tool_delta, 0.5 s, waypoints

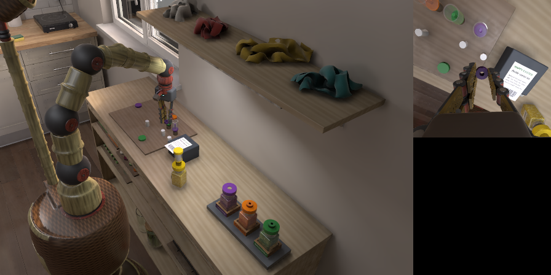R -175 950 1415, -1 100 1, 92 1 -40, 23. Base. Camera 1112, 1 60 80, 100 -2 0

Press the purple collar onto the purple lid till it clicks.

R386670486499500528489 B500500500
